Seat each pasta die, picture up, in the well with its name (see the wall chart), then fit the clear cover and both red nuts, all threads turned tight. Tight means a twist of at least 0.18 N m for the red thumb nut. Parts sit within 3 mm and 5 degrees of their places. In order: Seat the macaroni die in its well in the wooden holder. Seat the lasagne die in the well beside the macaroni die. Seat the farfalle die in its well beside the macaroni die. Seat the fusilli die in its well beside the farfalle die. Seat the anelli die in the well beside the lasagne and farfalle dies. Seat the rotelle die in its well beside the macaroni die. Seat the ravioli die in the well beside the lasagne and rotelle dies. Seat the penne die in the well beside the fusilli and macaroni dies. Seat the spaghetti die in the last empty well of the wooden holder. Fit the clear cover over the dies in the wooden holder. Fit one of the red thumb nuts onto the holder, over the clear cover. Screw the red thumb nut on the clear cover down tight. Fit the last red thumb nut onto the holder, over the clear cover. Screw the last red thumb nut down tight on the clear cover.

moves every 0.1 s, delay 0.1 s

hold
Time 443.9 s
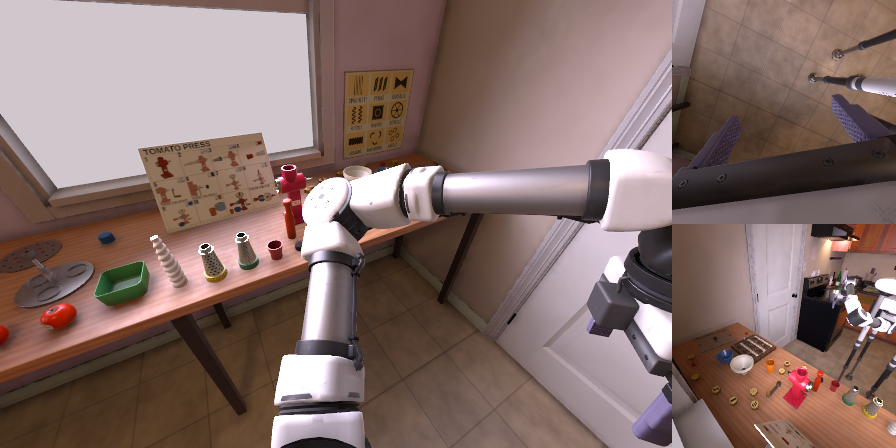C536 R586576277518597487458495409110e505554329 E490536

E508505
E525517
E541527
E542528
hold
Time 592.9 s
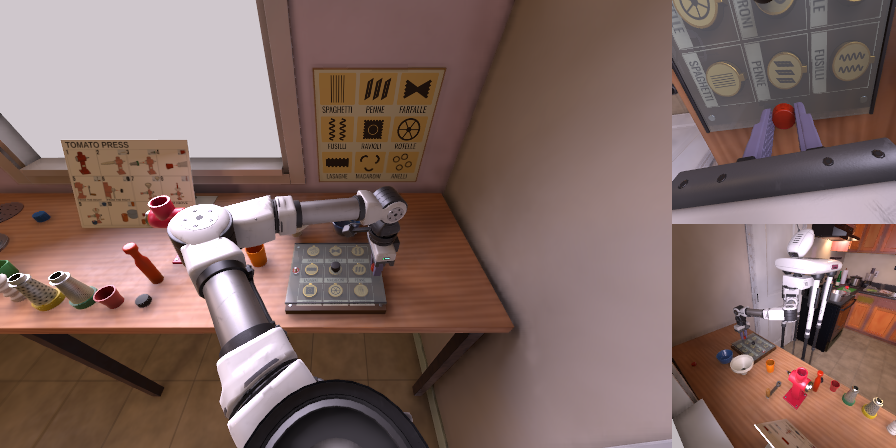C543 R533640351500600500491500600026e451572316 E500543

R500500500500530500500
R500500500500543500500
R500500500499552500500
R500500500499556500500
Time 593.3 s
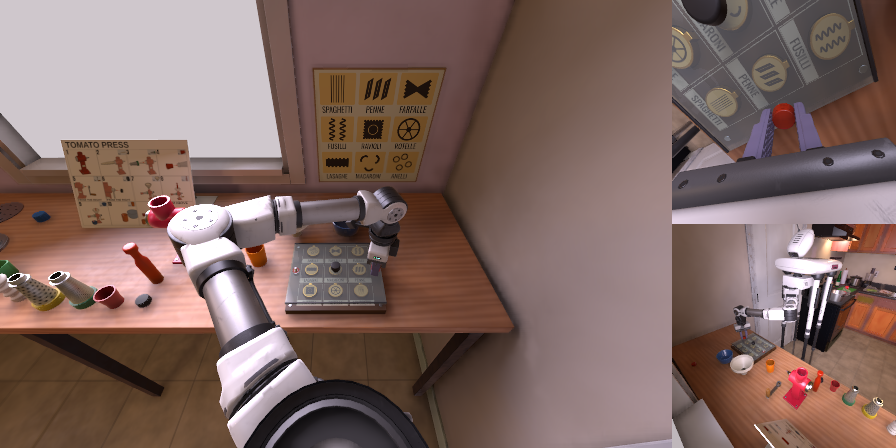C543 R533640351500600500538500593026e451572316 E500543

R500500500499557500500
R500500500499557500500
R500500500498557500500
R500500500498557500500
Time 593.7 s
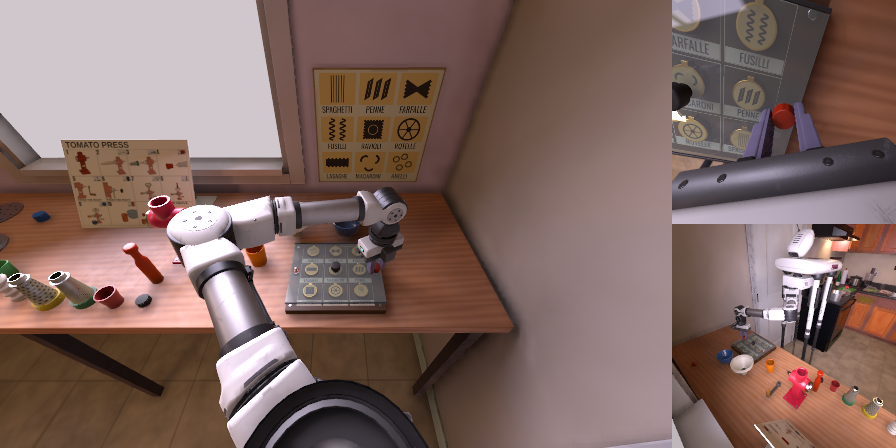C543 R533640351500600501594499535026e450572316 E500543

R500500500498557500500
R500500500498557501500
R500500500498557501500
R500500500498557501500
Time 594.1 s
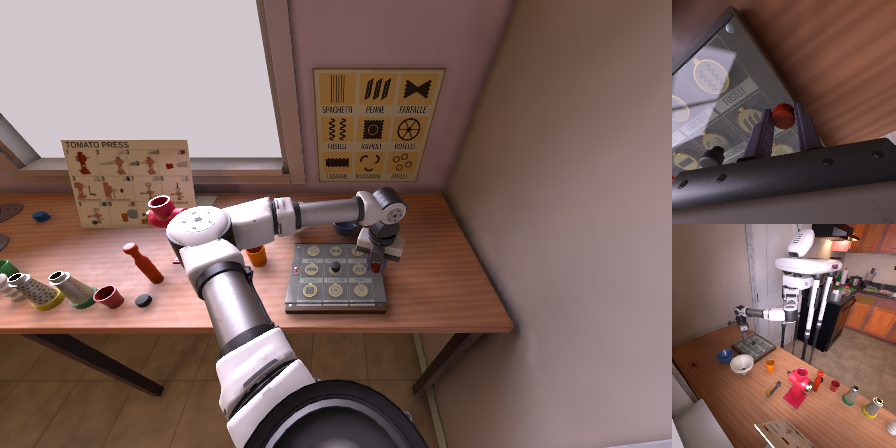C543 R533640351501600501590500456026e450572316 E500543

R500500500499557501500
R500500500499557501500
R500500500499557501500
R500500500499557501500
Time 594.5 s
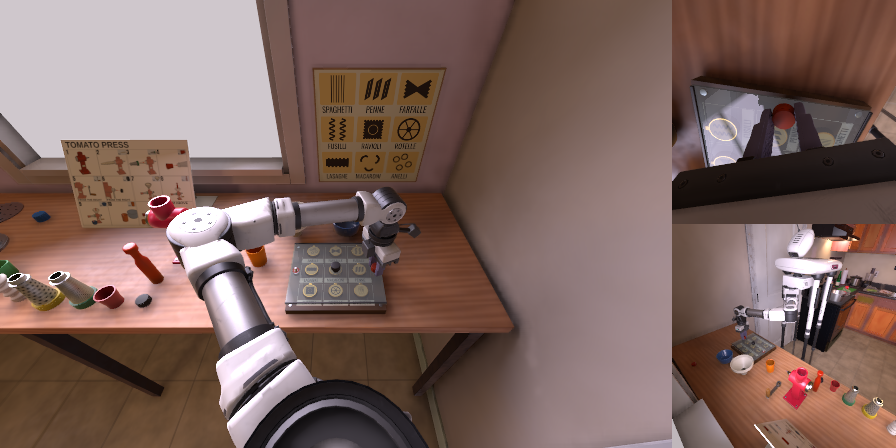C543 R533640351501600501528500404026e450573316 E500543

R500500500499557501500
R500500500499557501500
R500500500499557501500
R500500500499557501500
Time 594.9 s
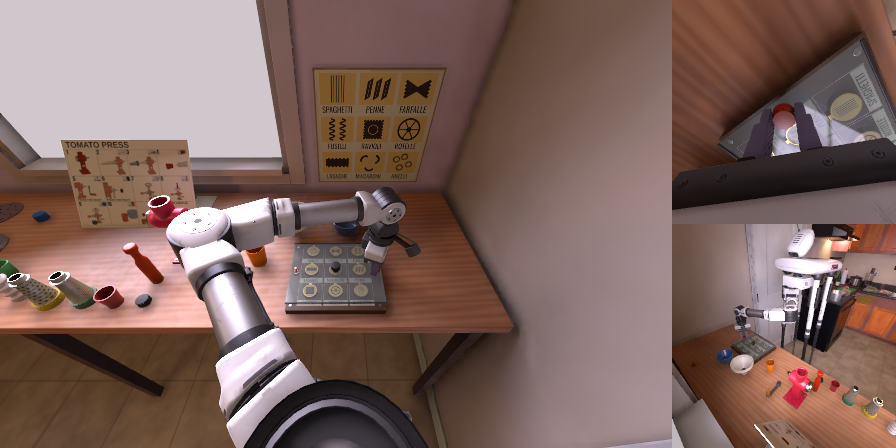C543 R533640351501600501449501414026e450573316 E500543

R500500500499557502500
R500500500499557502500
R500500500499557501500
R500500500499557501500
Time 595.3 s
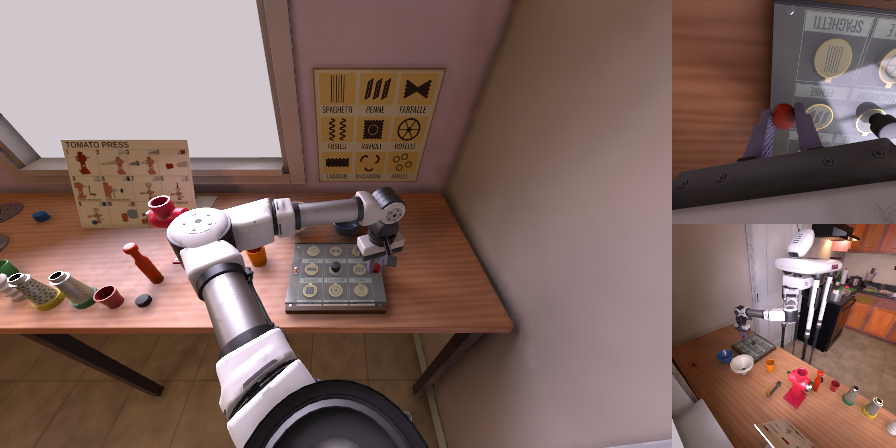C543 R533640351501600500402501479026e450573316 E500543

R500500500500557501500
R500500500500557501500
R500500500500556501500e500521502
R500500500500549501500
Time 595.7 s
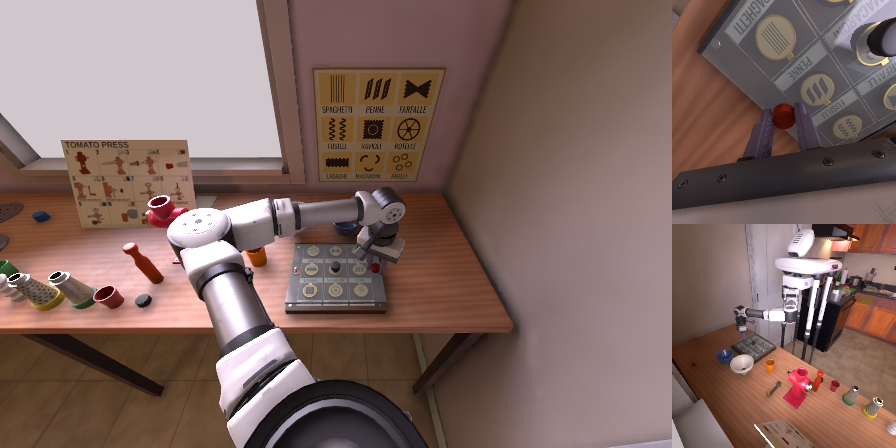C543 R533640351501600500418501557026e450573316 E500543

R500500500500539501500
R500500500500523501500
R500500500500509501500
hold
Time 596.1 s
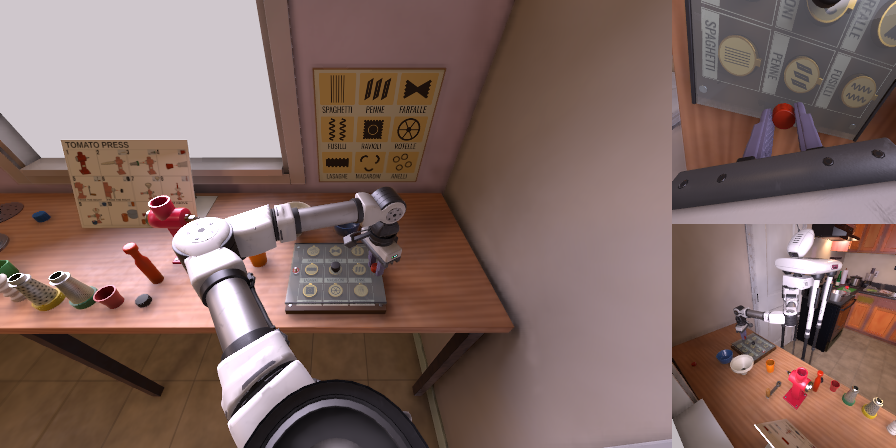C543 R533640351501600500452500588026e450579316 E500543

hold
R500500500500500501510
R500500500500500501509
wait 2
R500500500500497501500
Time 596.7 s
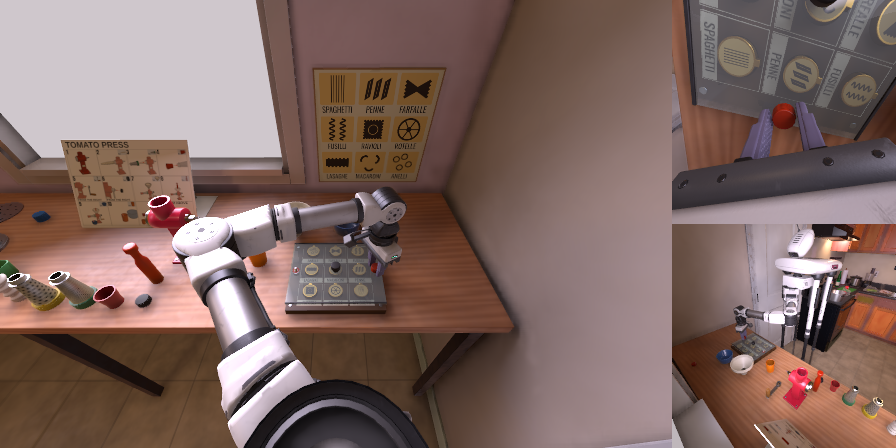C543 R533640351501600500453500588035e450578316 E500543

R499500500500486501500
R500500500500472500500
R500500500501459500500
R500500500501451500500
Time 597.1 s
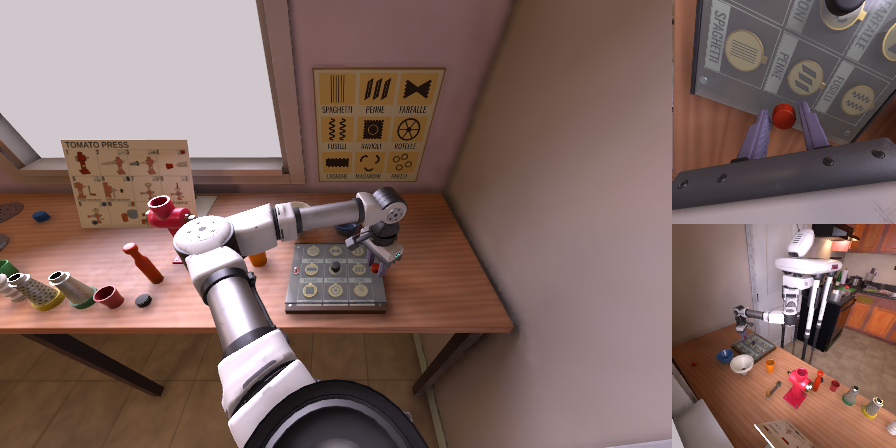C543 R533640351500600500436500577035e450578316 E500543

R500500500500448500500
R500500500500447500500
R500500500500447501500
R500500500501447501500
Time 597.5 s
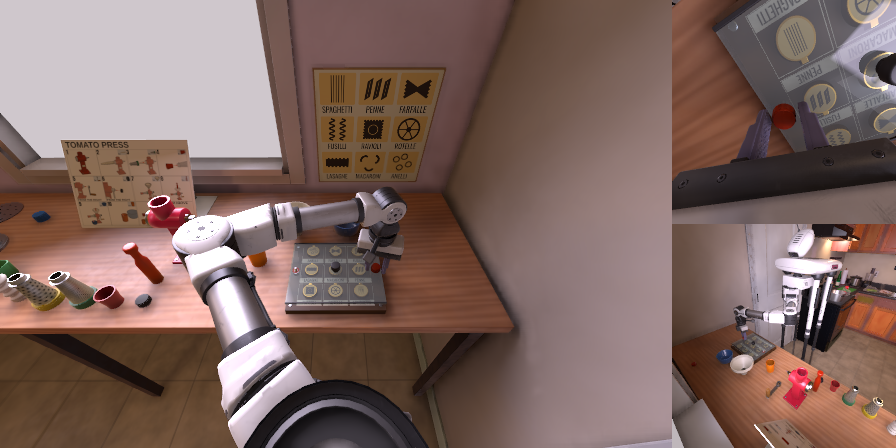C543 R533640351500600500401500515035e450578316 E500543

R500500500501446500500
R500500500501446500500
R500500500500447500500
R500500500500447500500
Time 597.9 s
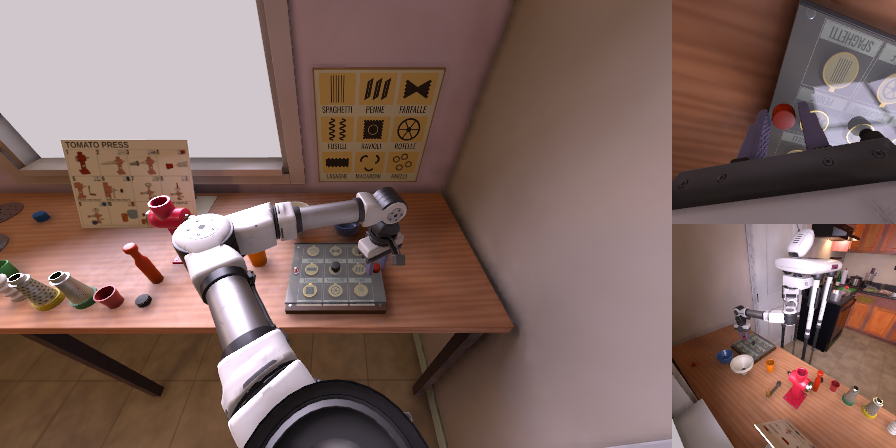C543 R533640351500600500419500442035e450577316 E500543

R500500500501447500500
R500500500501447500500
R500500500501446500500
R500500500500446500500
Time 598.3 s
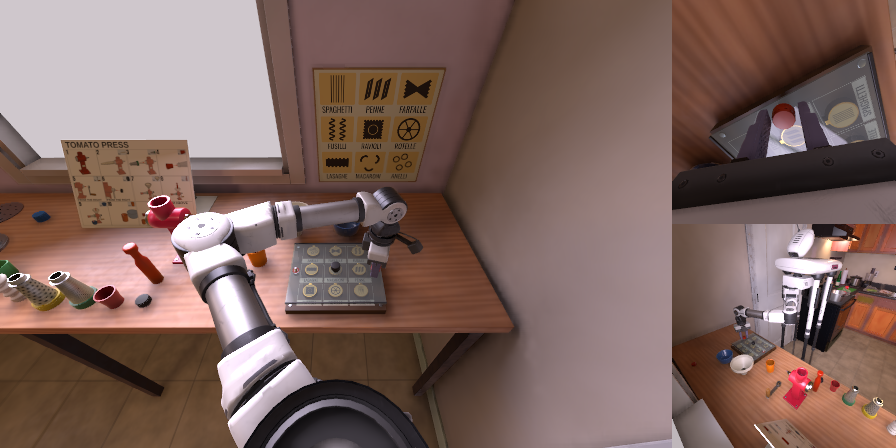C543 R533640351500600500482500402035e450576316 E500543

R500500500500447500500
R500500500501447500500
R500500500501447501500
R500500500500447501500
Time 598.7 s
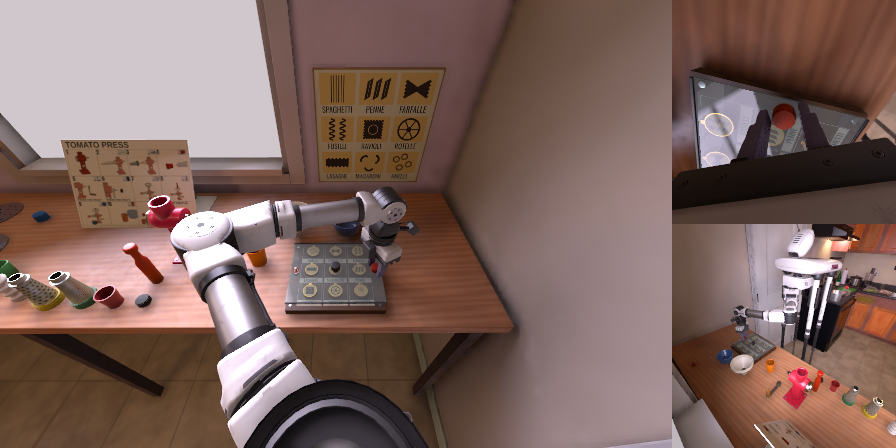C543 R533640351500600500556500417035e450575316 E500543

R500500500500446500500
R500500500501447500500
R500500500501454500500
R500500500500464500500
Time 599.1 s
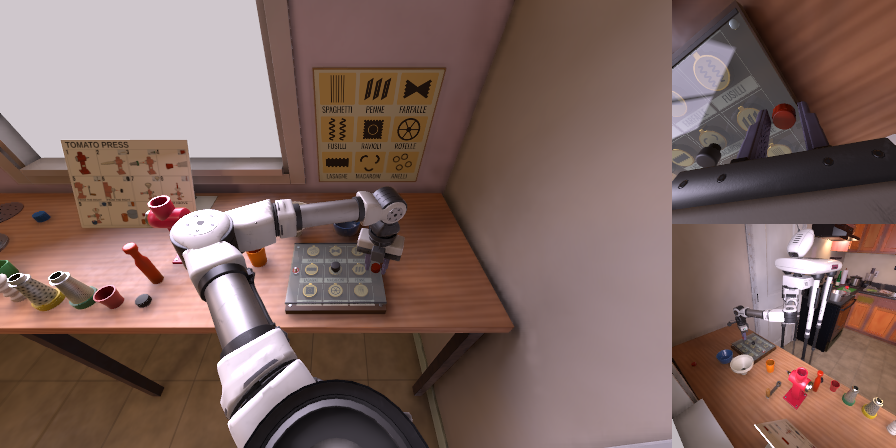C543 R533640351500600500598500479035e450574316 E500543

R500500500500479500500
R500500500500492500500
hold
R500500500500500500478
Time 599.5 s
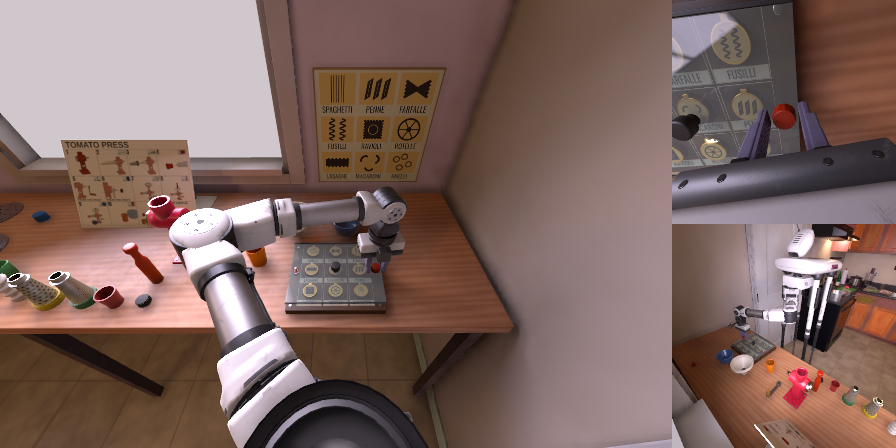C543 R533640351500600500599500514035e450574316 E500543

hold
hold
hold
R500500500500503500500
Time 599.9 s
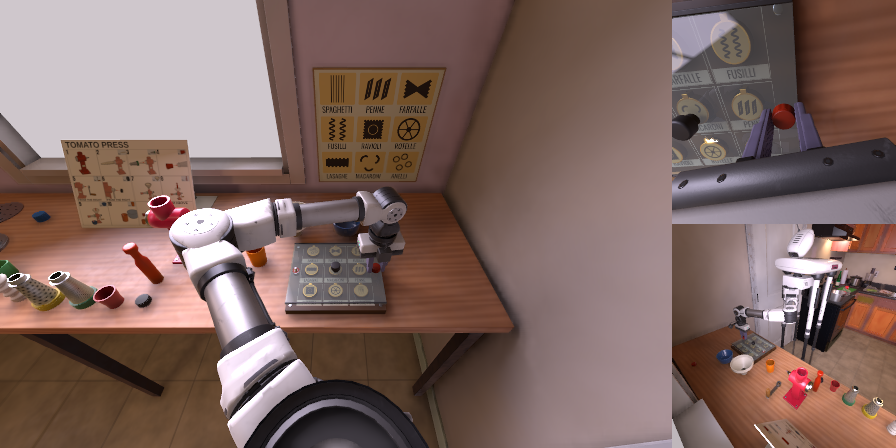C543 R533640351500600500599500514026e450574316 E500543

R500500500500515500500
R500500500500529500500
R500500500500542500500
R500500500499550500500
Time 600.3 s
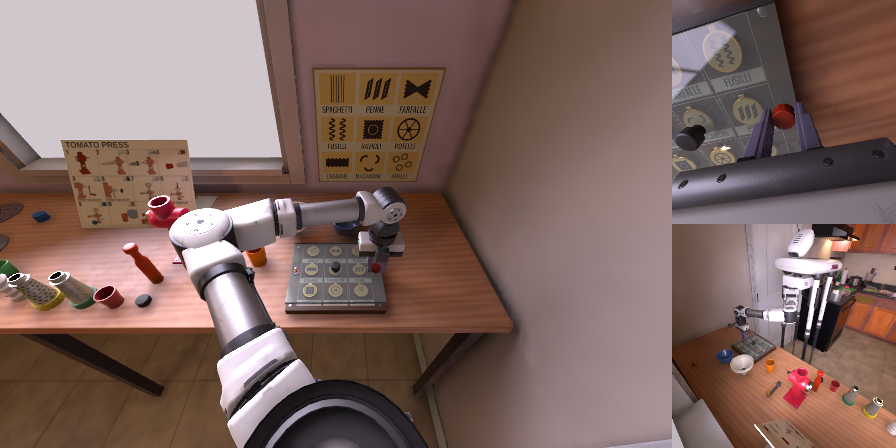C543 R533640351500600500600500493026e450574316 E500543

R500500500499555500500
R500500500499556500500
R500500500499555500500
R500500500499556500500
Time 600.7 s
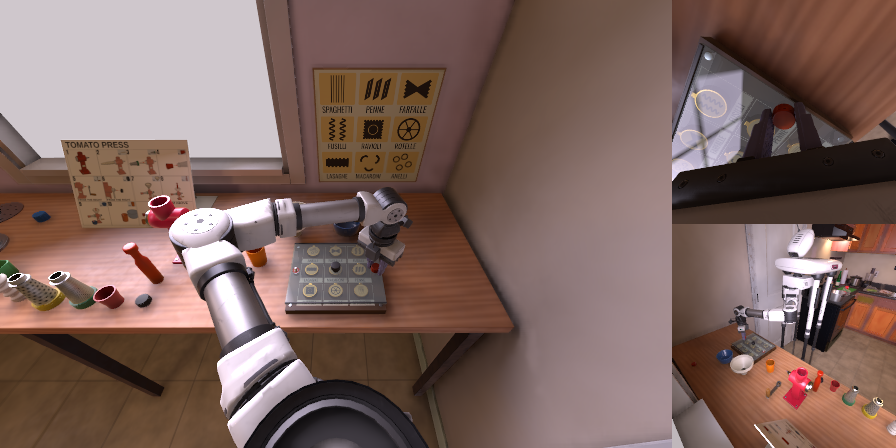C543 R533640351500600501568500426026e450574316 E500543

R500500500498557500500
R500500500498558500500
R500500500498559500500
R500500500499558500500
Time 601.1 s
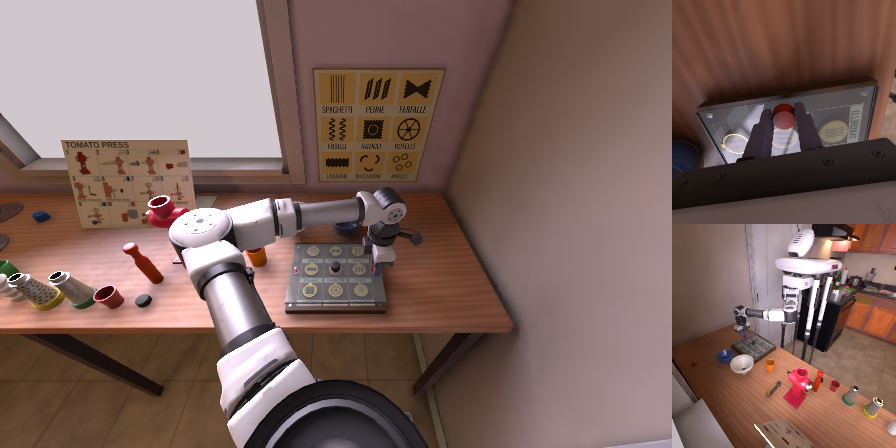C543 R533640351500600500497500400027e450574316 E500543

R500500500499551500500
R500500500499543500500
R500500500500527500500
R500500500500513500500
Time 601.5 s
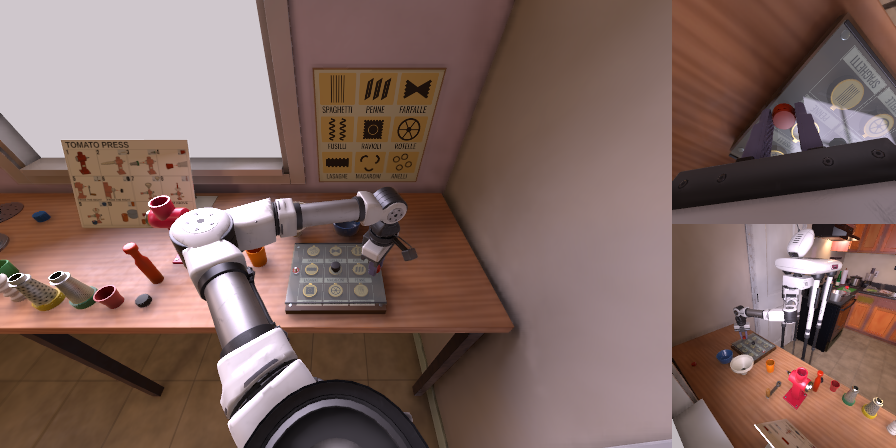C543 R533640351500600500435500424027e450574316 E500543

hold
hold
R500500500499503500517
hold
hold
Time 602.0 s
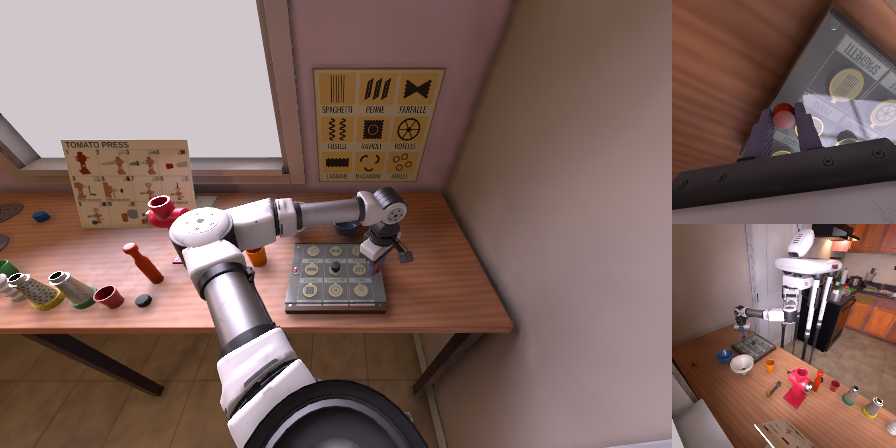C543 R533640351500600500429500430026e450574316 E500543

hold
hold
R500500500500501500500
hold
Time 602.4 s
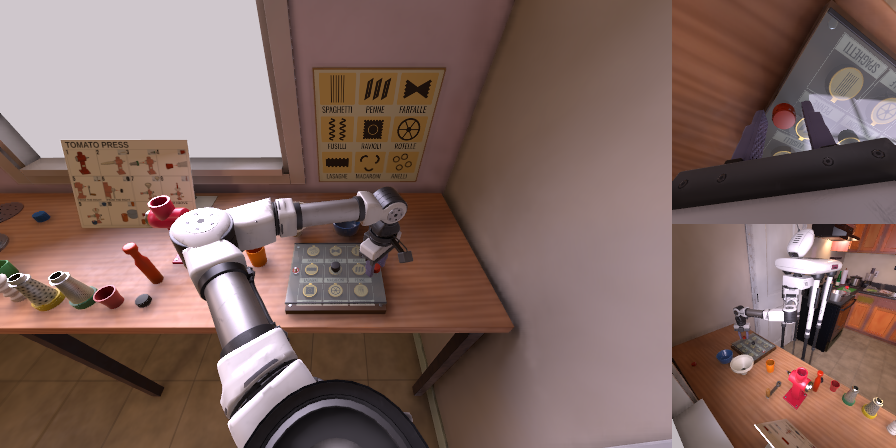C543 R533640351500600500427500431043e450574316 E500543

hold
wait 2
Re497525498
Re497525498
Re497522498
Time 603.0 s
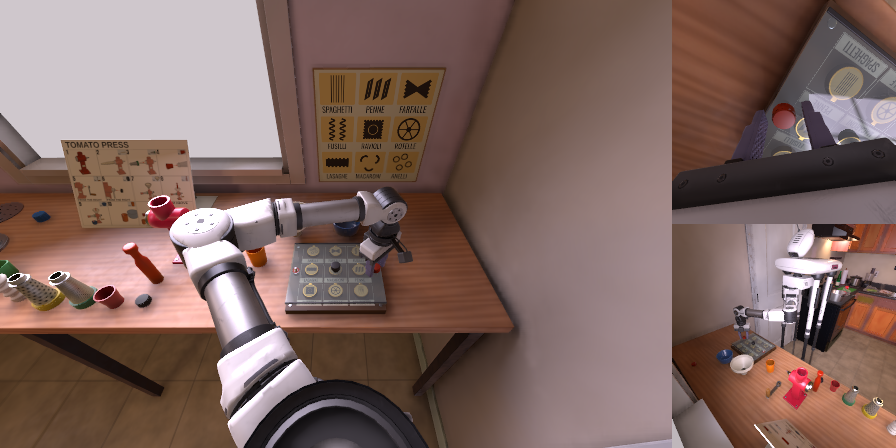C543 R533640351500600500427500432043e450574316 E500543

R499500500
hold
R499498500
R500488500e498513500
R500478502
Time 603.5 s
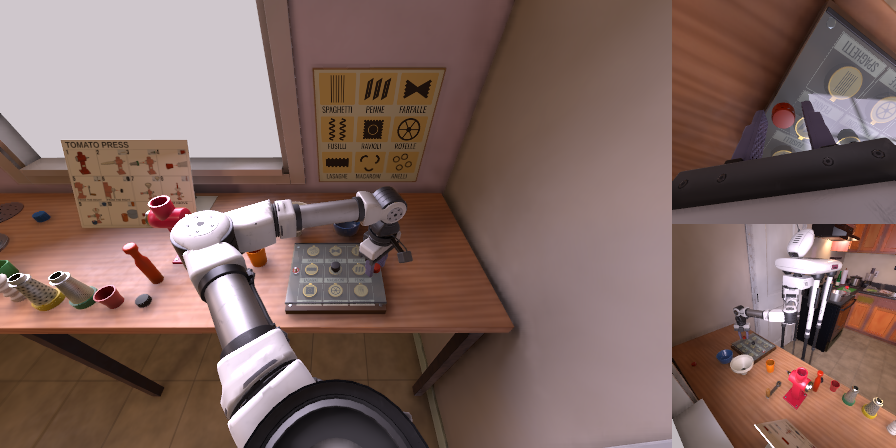C543 R533640351500600500427500432043e450575316 E500543

R501479511500498499500
R502486524499494499503
R504494542496482495500
R506499556494470491500
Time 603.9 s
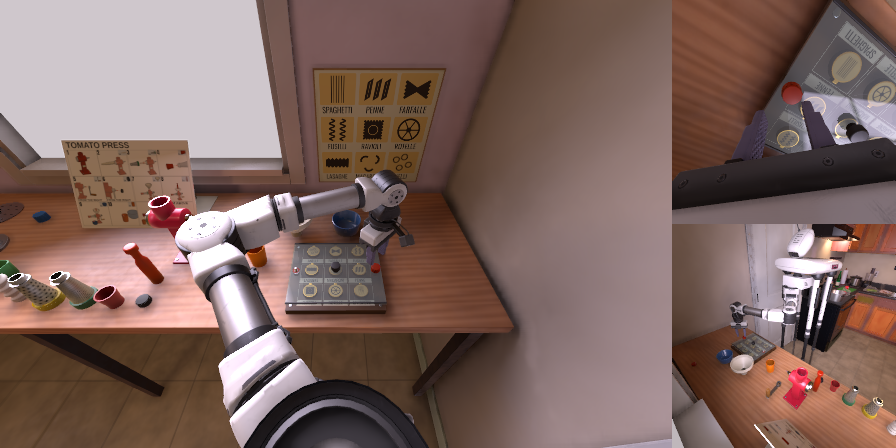C543 R534632358501600499432500427043e451576317 E500543

R506502564493461488500
R507503566495456486500
R507505567498454485500
R507505568500454484500
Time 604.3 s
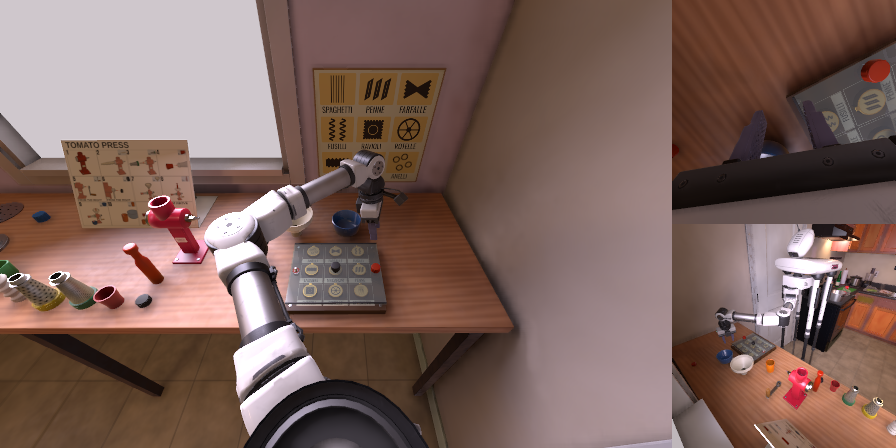C543 R536633385522598496482500402046e459581322 E500543

R507505569503454484500
R506505570506454484500
R505505570509454485500
R504506570511455486500
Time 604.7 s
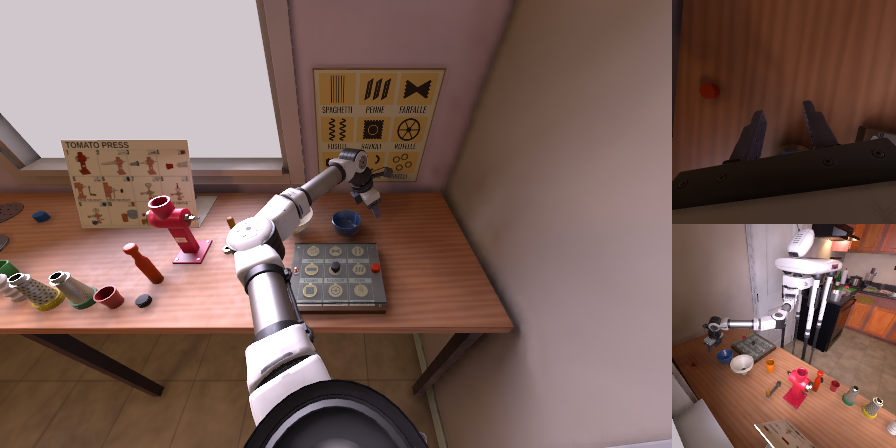C543 R539635413539590520546500411046e466587325 E500543

R503509568511459489500
R503512562510466492500
R502514542507479496500
R501513522505491499500
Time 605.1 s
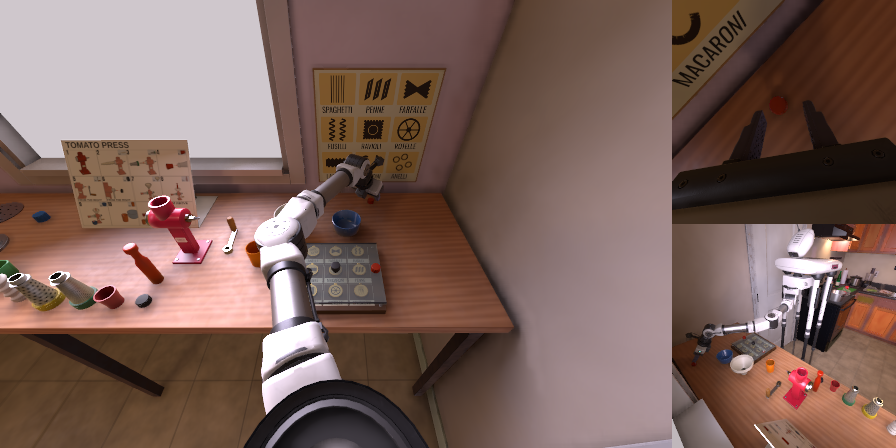C543 R540639439532580550585499447046e477590329 E500543

R500507509
hold
R501500500500500500500
hold
hold
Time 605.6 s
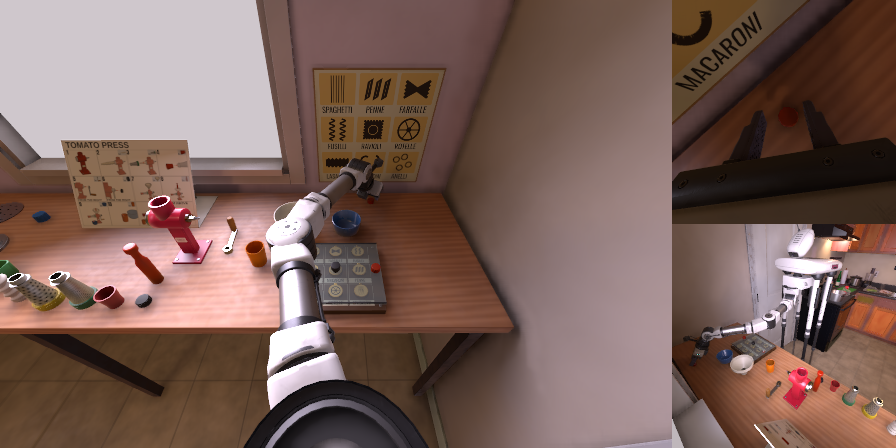C543 R540642443531579553587500450046e482591331 E500543

R502501501
R503503502
R503507501
R501509500
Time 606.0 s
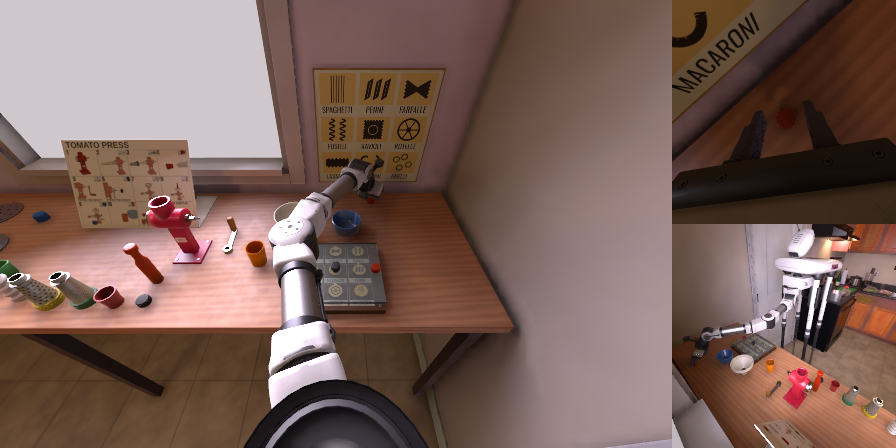C543 R541643443531579553587500450046e483591331 E500543

R500508500
R500505500
hold
hold
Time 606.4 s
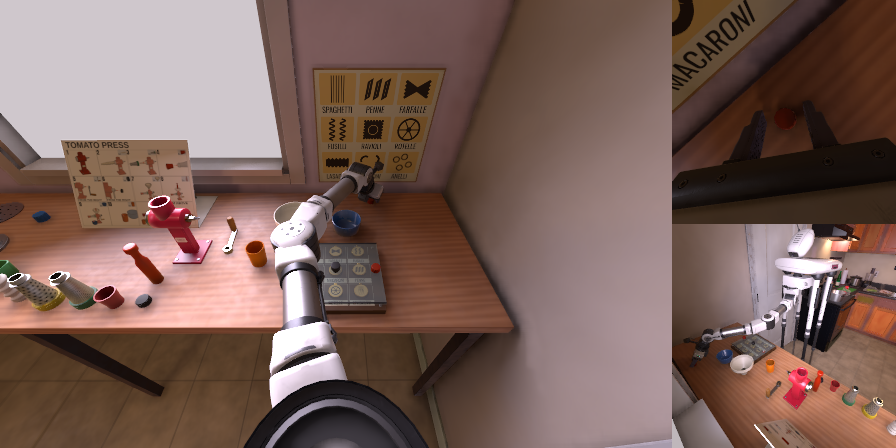C543 R541646443531579553587500450046e484593331 E500543

R500500500500500500466
hold
hold
hold
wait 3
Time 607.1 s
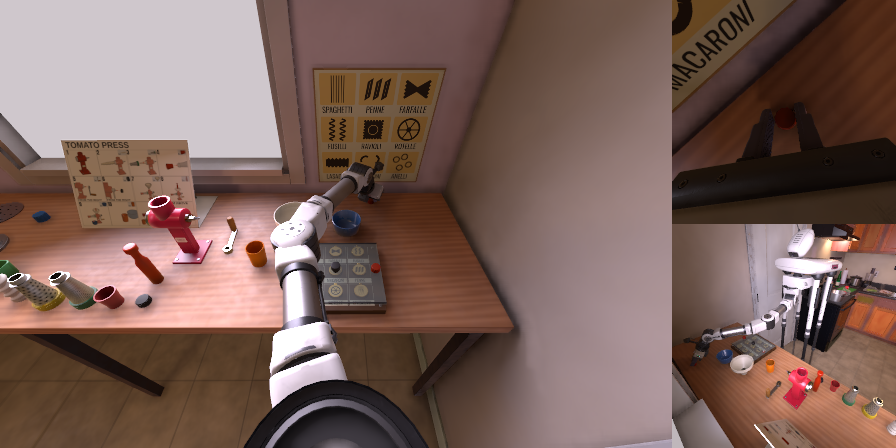C543 R541646443531579553587500450026e484593331 E500543

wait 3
R500492500
R500483500
R498473497
R494469492500498500500
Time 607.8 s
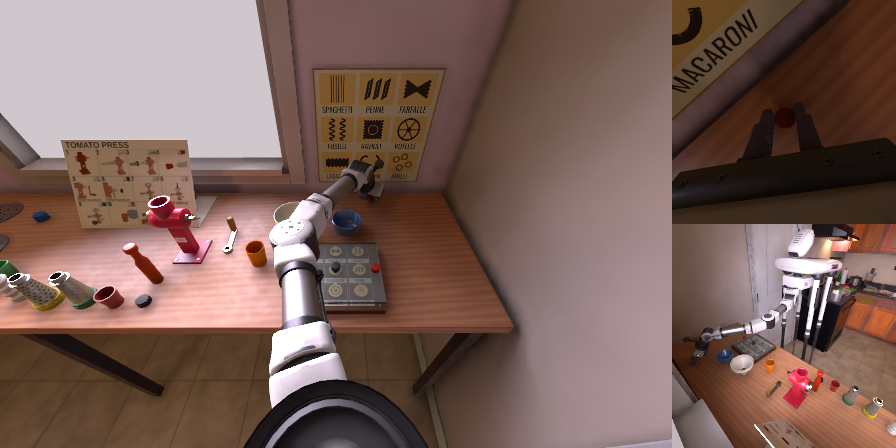C543 R541642443531579553587500450026e483591331 E500543

R486468483500496500500e469486492
R480472473500494500500e458488486
R473479465500491499500e451490481
R470488459500489499500e451494477
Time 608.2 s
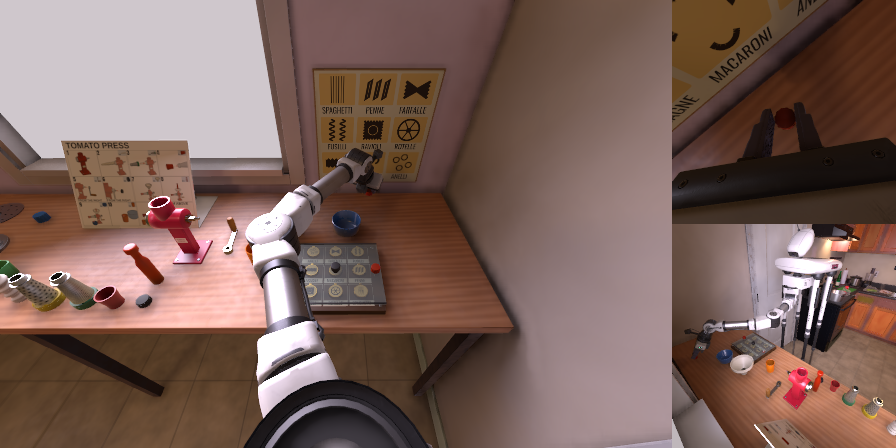C543 R536630437528579555589500455026e471586328 E500543

R468494457499488500500
R469498456499488500500
R468501456499488500500
R468501456500489500500
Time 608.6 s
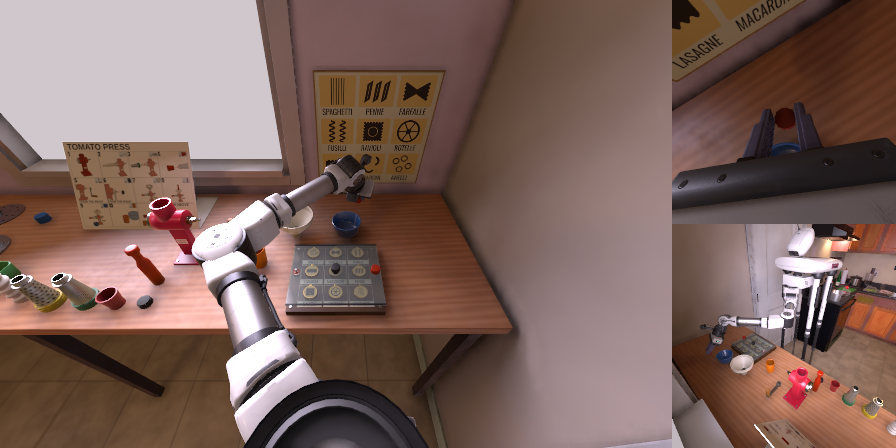C543 R523627419518579559595500470026e452585317 E500543

R468501456500489500500
R468501456499488500500
R468501456499488500500
R468501456499488500500
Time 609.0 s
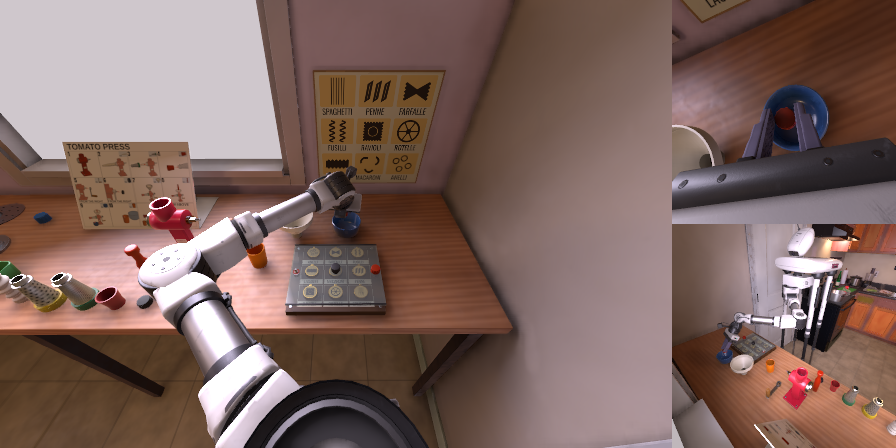C543 R510627401509578561599500486026e437585304 E500543

R468501456499488500500
R467501456499488500500
R467501456500488500500e479498463
R468501456500488500500
